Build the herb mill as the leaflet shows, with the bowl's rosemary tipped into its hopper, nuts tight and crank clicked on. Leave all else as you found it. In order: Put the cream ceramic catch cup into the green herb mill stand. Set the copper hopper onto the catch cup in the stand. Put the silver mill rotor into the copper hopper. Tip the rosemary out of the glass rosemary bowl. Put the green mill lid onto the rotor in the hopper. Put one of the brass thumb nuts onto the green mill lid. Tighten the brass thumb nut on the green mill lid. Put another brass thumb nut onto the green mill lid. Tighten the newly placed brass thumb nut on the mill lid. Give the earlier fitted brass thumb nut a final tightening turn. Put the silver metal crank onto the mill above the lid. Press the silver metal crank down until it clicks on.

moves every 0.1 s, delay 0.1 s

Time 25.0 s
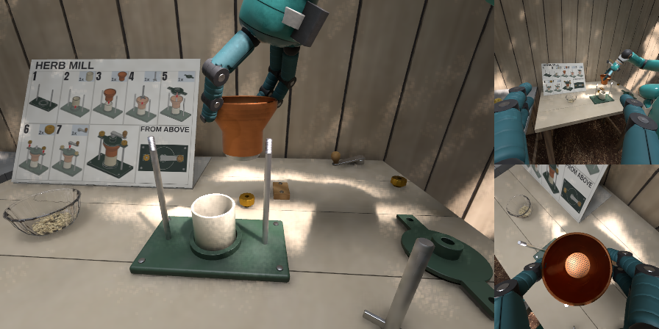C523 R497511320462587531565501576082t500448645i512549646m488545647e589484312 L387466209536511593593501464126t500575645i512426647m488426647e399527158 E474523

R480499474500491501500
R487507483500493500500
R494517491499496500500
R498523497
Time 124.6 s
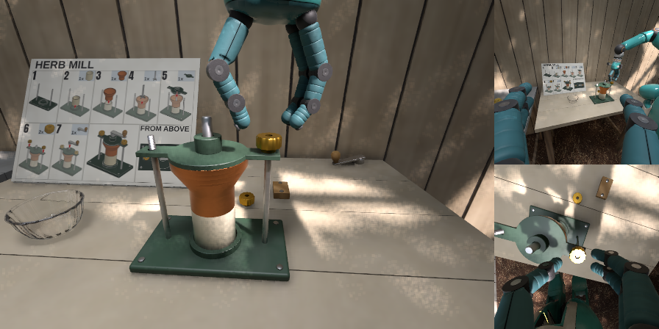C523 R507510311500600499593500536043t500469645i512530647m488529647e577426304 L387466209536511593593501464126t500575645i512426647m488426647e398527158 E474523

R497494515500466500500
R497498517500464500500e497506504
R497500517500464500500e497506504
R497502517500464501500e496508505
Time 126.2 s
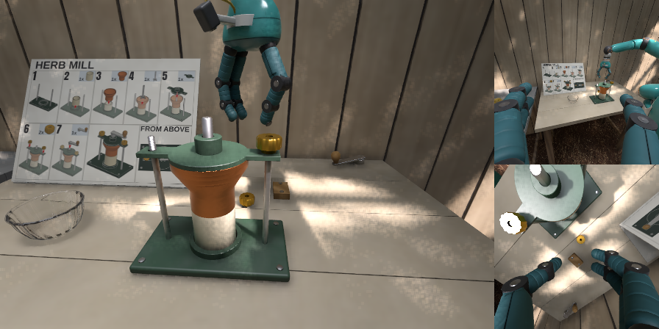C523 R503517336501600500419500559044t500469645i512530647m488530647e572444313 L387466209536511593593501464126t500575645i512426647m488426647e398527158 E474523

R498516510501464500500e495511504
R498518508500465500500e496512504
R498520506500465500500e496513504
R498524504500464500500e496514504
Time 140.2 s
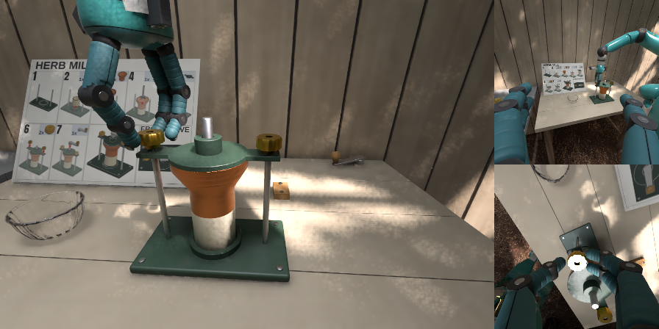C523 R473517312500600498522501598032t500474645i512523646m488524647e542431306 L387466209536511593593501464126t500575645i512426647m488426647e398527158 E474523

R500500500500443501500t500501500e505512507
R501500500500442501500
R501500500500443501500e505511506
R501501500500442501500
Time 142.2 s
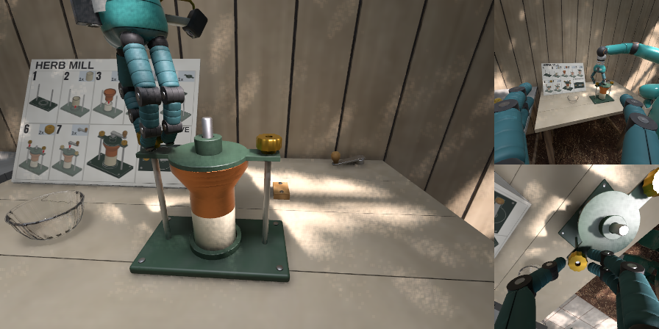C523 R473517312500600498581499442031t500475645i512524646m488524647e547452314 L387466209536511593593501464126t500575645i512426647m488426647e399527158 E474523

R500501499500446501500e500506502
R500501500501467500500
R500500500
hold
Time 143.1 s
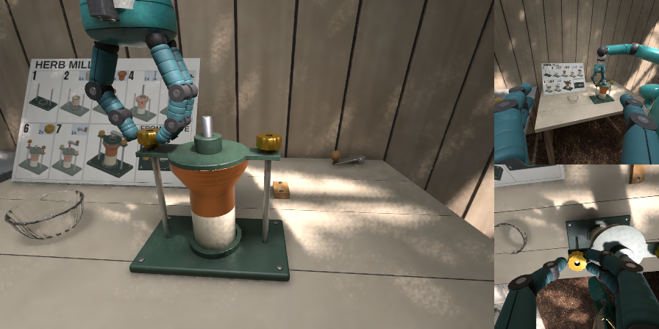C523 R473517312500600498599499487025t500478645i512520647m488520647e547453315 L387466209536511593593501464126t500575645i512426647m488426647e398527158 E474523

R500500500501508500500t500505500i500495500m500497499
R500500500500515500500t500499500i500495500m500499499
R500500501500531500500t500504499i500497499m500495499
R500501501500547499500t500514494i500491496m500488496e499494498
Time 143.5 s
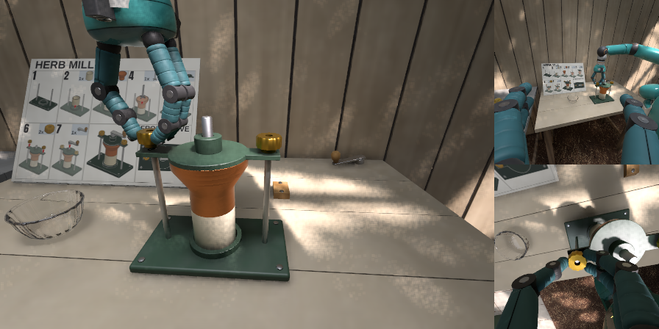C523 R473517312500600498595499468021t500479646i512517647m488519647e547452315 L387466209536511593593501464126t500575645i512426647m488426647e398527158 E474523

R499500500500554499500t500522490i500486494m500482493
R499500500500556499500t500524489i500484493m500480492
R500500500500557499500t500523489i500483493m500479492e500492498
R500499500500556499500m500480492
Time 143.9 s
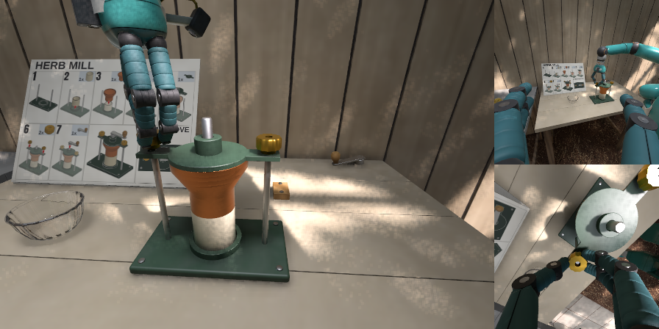C523 R473517313500600498543498410017t500482645i512515646m488517646e547450314 L387466209536511593593501464126t500575645i512426647m488426647e398527158 E474523

R500499500500556499500
R500499500500557499500e500491498
R500499500500557499500
R500500500500557499500e499490497
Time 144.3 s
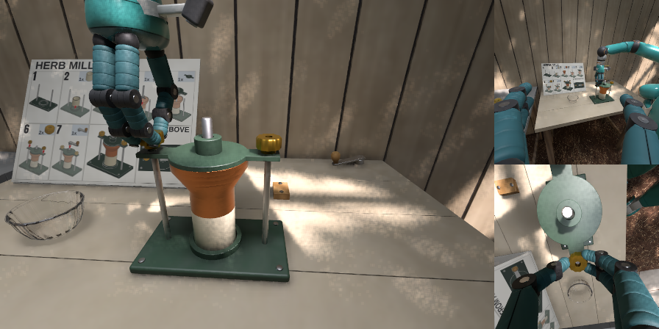C523 R473517312500600498460498408017t500482644i512515646m488517646e547446313 L387466209536511593593501464126t500575645i512426647m488426647e398527158 E474523

R500500500500556499500
R500499500500556499500
R500500500500557499500e498490496
R500500500500557499500
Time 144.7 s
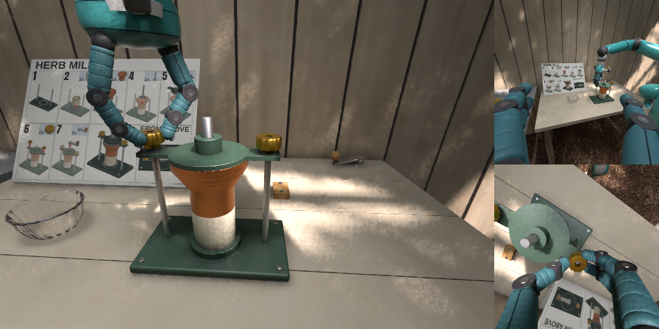C523 R473517312500600498405499469017t500482645i512515646m488517646e546442312 L387466209536511593593501464126t500575645i512426647m488426647e398527158 E474523

R500500501500556498500
R500500501500556498500e496489495
R500500501500556499500
R500500501500556499500e497487494
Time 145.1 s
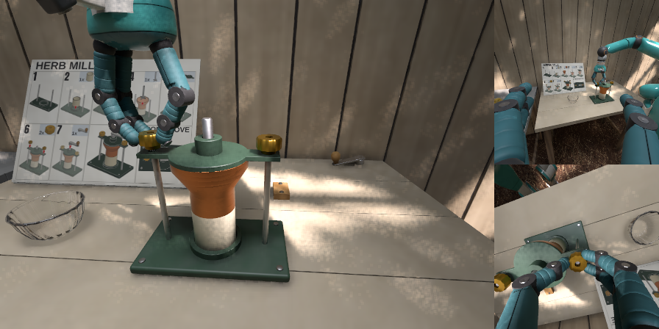C523 R473517312500600498414501551017t500482645i512515646m488517646e545438310 L387466209536511593593501464126t500575645i512426647m488426647e399528158 E474523

R501500501500556499500
R501500501500557498500
R501500501499556498500e494490494
R501500501499556499500
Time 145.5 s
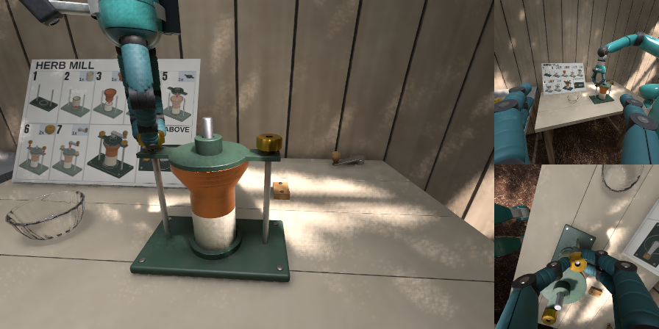C523 R473517312500600498481501598017t500482645i512515646m488517646e543433307 L387466209536511593593501464126t500575645i512426647m488426647e399527158 E474523

R501500501500557499500e494487492
R501500500500557498500
R501500500500557498500
R501500501500556499500e493487490
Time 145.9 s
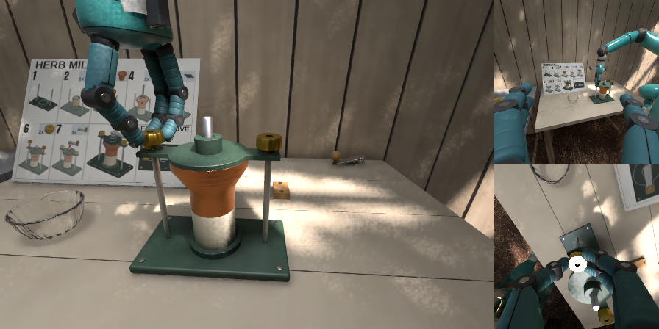C523 R472517312500600499561501579017t500482645i512515646m488517646e540428304 L387466209536511593593501464126t500575645i512426647m488426647e399527158 E474523

R501500500500556499500
R501500500500552499500
R501500500499533500500
hold
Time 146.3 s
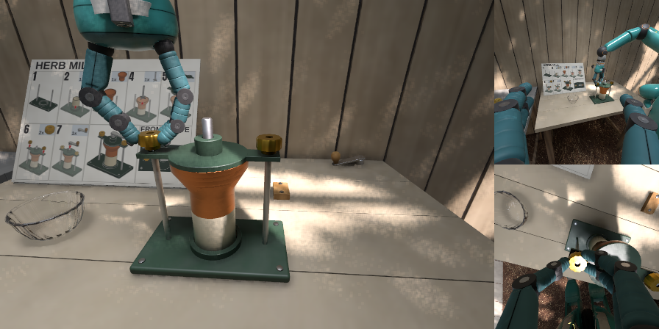C523 R472518312500600499599500514017t500482645i512515646m488517646e538424300 L387466209536511593593501464126t500575645i512426647m488426647e399527158 E474523

R501499500500502500500
Re497497497
hold
hold
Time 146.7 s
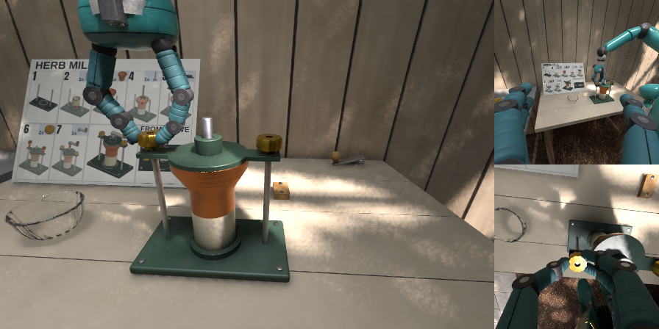C523 R473518312500600498600500509017t500482645i512515646m488517646e537424299 L387466209536511593593501464126t500575645i512426647m488426647e399527158 E474523

R500500499500496500500t500518492i500488495m500485494
R500500499500491500500t500506498i500496499m500495499
R500500499500482501500t500499500i500501500m500501500
R501500499500473501500t500498500i500502500m500502500
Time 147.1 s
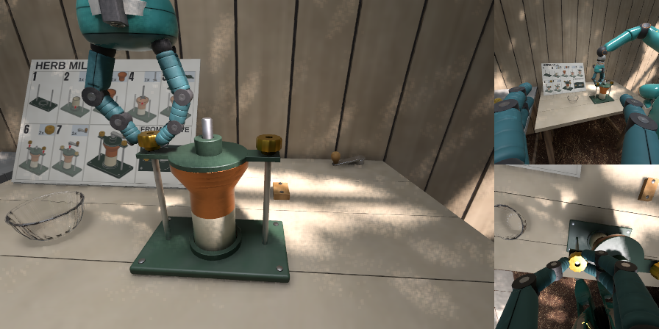C523 R472518312500600499598500518018t500481645i512516646m488518646e538425300 L387466209536511593593501464126t500575645i512426647m488426647e399528158 E474523

R501500499500462501500t500497500i500503500m500503500
R500500499500451501500t500497500i500503500m500504500e506510508
R500500500500446501500i500503500
R500500500500445501500
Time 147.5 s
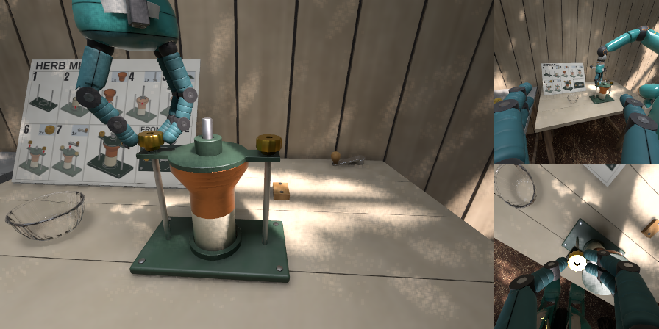C523 R473518312500600499569501573026t500477645i512520646m488521647e541429304 L387466209536511593593501464126t500575645i512426647m488426647e399528158 E474523

R501501500500445501500t500500499e506511508
R501500500500445501500t500499500i500502500m500501500
R501499500500445501500i500502500
R501499500500446501500i500502500e505510506
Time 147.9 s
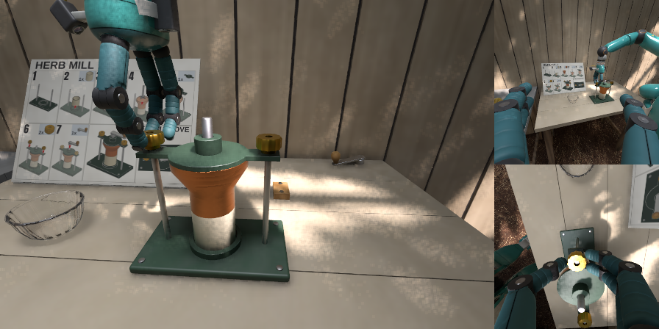C523 R473517312500600498493502600028t500477645i512521646m488523647e544434308 L387466209536511593593501464126t500575645i512426647m488426647e398527158 E474523

R501501500500445501500
R500500500500445501500i500501500e503510505
R500500501500445501500
R500500501500445501500e502509504
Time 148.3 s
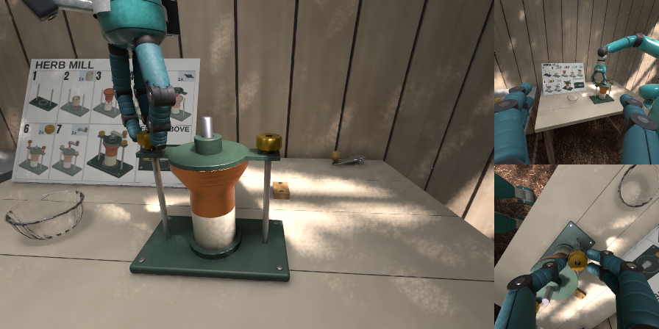C523 R473517312500600498422501562030t500476645i512523646m488523647e545439310 L387466209536511593593501464126t500575645i512426647m488426647e398527158 E474523

R500501500500445501500
R500500500500444501500
R500500501500445501500e502509503
R500500501500445501500
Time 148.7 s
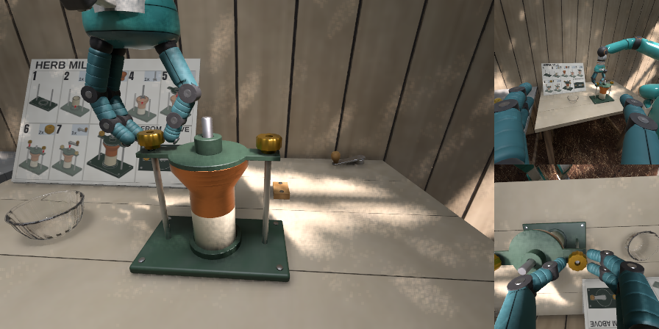C523 R473517312500600498401500484030t500476645i512523646m488523647e546443312 L387466209536511593593501464126t500575645i512426647m488426647e399527158 E474523

R499500500501445501500
R500502500500445501500e500508503
R499500500500445501500
R499499501500444501500
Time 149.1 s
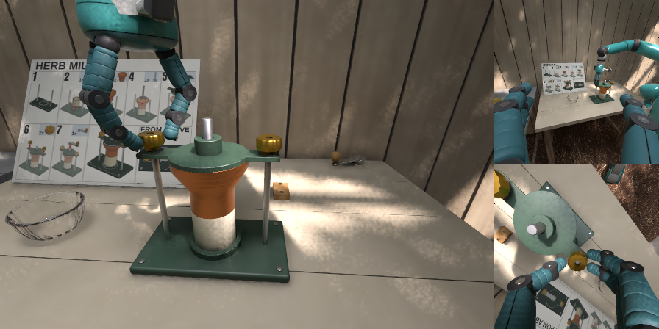C523 R473518313500600498445498417030t500476645i512523646m488523647e547447313 L387466209536511593593501464126t500575645i512426647m488426647e399527158 E474523

R499500500500445501500e500506502
R500500500500445501500
R499500499500445501500
R499500500500445501500e500506501
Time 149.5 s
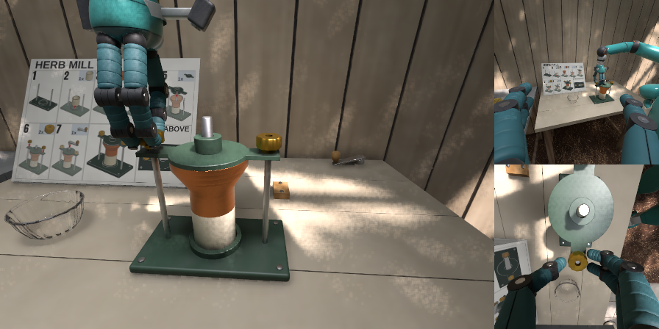C523 R473517313500600498525498403030t500476645i512523646m488523647e547450314 L387466209536511593593501464126t500575645i512426647m488426647e398527158 E474523

R500500500500445501500
R500499500500445502500e501504501
R499501499500446502500
R500500499501449501500
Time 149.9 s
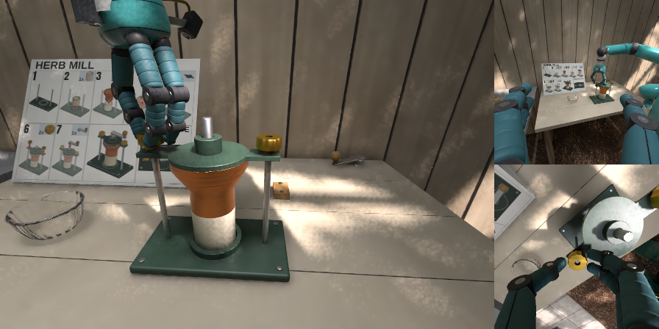C523 R472517312500600498588499453030t500476645i512523646m488523647e547453315 L387466209536511593593501464126t500575645i512426647m488426647e398527158 E474523

R500500500501468500500
R500500500500489500500
hold
R500500500
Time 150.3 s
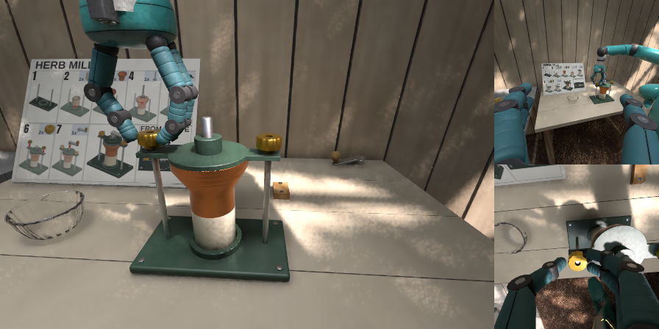C523 R473517312500600498599500490030t500476645i512523646m488523647e547454315 L387466209536511593593501464126t500575645i512426647m488426647e398527158 E474523

Rt500503500i500496500m500496500
R500500500500501500500t500504500m500495500
R500500500500502500500i500496500
R500500500500503500500t500504500i500496500m500495500
R500500500500505500500t500499500i500496500m500495500
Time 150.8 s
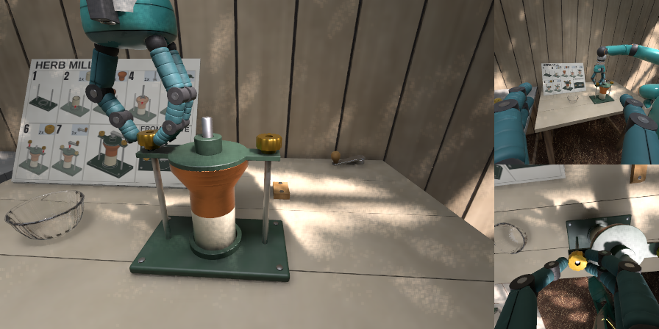C523 R472517312500600498599500488023t500479645i512520646m488519647e547454315 L387466209536511593593501464126t500575645i512426647m488426647e398527158 E474523

R500500500500509500500i500499500m500500499e500496499
R500500500500515500500t500509497i500494498m500493497
R500500501500531500500t500520492i500488495m500486494
R500500501500547499500t500526489i500482493m500480492e499494499
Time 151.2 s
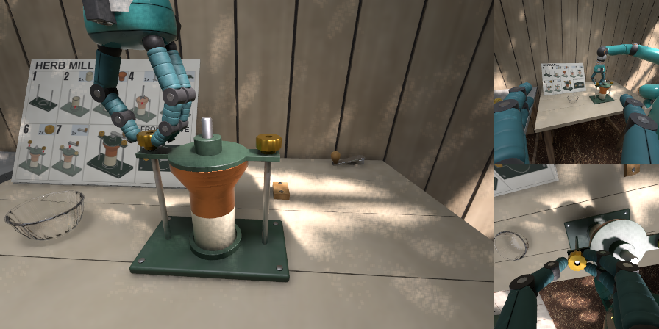C523 R473517312500600498595500469020t500480645i512517646m488518646e547453315 L387466209536511593593501464126t500575645i512426647m488426647e398527158 E474523

R500500501500555499500t500523489i500483493m500480492
R500500500500557499500i500482493m500479492
R501499500500556499500t500522490e500492498
R501499500500556499500
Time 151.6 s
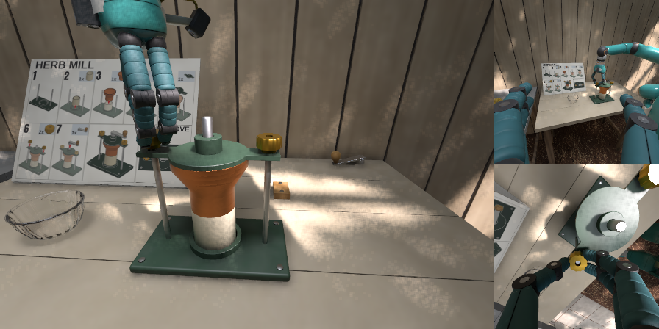C523 R473517313500600498542499409017t500482644i512516646m488518646e547450314 L387466209536511593593501464126t500575645i512426647m488426647e398527158 E474523

R501500500500556499500e499491497
R501500500500557499500
R501500500499556499500
R500500499499556499500e499491498
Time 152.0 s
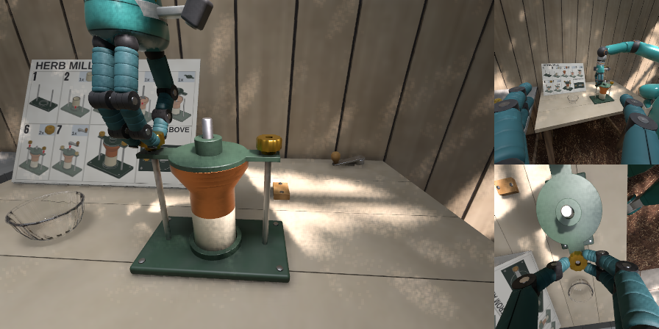C523 R473518313500600499460499408017t500482644i512516646m488517646e547448313 L387466209536511593593501464126t500575645i512426647m488426647e399528158 E474523

R500500499500557499500
R500500499500556499500
R500500499500557499500e498490496
R500500500500556499500
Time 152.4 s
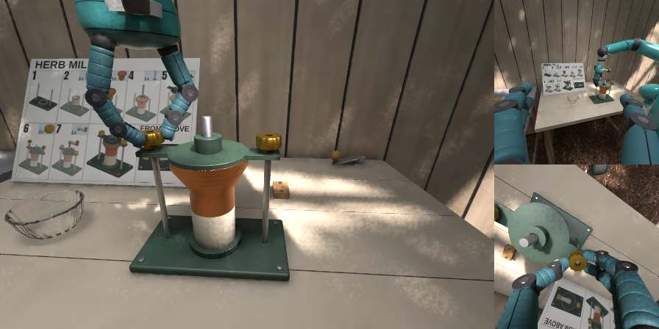C523 R473517312500600499405499469017t500482645i512516646m488517646e546443312 L387466209536511593593501464126t500575645i512426647m488426647e398527158 E474523

R500500500499557499500e497489495
R500500500499557499500
R500500500500556499500
R500500500500556499500e496489495
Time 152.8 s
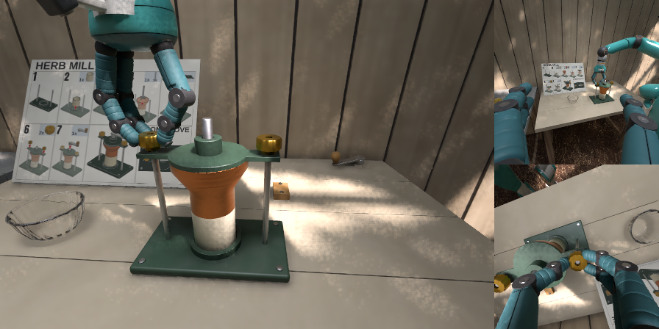C523 R473518312500600498414501551017t500482645i512516646m488517646e545439310 L387466209536511593593501464126t500575645i512426647m488426647e399528158 E474523

R500500500500557499500
R499500500500556499500
R499500500499557499500e493490494
R499500500499556499500
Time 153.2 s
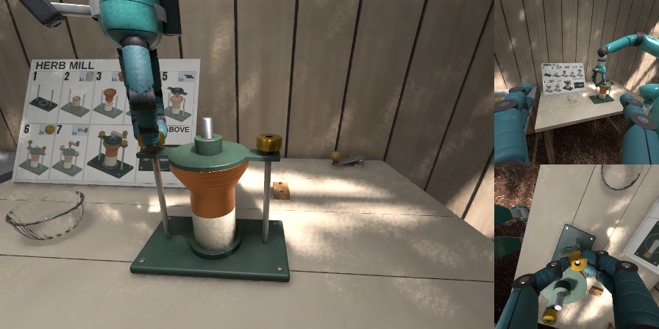C523 R473518312500600499482501598017t500482645i512516646m488517646e543434307 L387466209536511593593501464126t500575645i512426647m488426647e399527158 E474523

R500500500500556499500e494487492
R500500501500556499500
R500500501500557499500
R500500501500557499500e492487490
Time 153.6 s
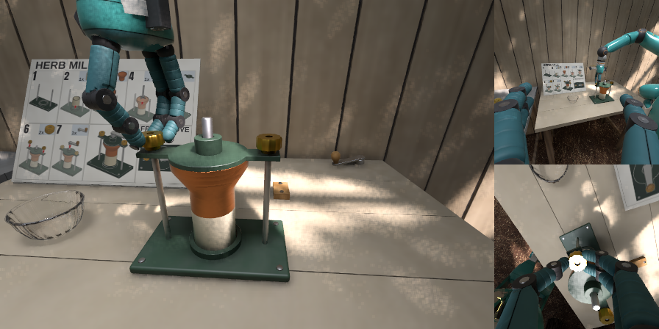C523 R473518312500600498562501578017t500482645i512516646m488517646e541429304 L387466209536511593593501464126t500575645i512426647m488426647e399527158 E474523

R500500501500556499500
R500500501500552499500
R500500501500533500500
R500500501500512500500
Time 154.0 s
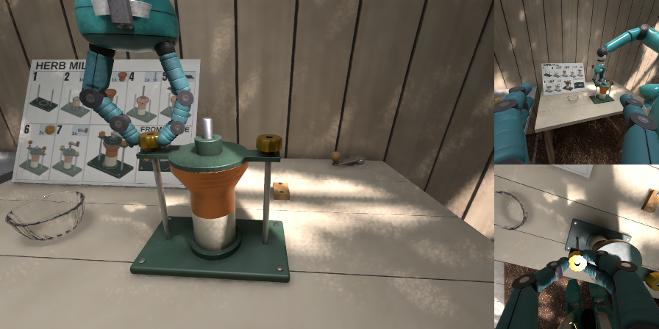C523 R472518312500600499599500512017t500482645i512516646m488517646e538425301 L387466209536511593593501464126t500575645i512426647m488426647e399528158 E474523

hold
hold
R500500501500496500500t500518492i500488495m500485494e499499499
R500500500500491500500t500506498i500496499m500495499
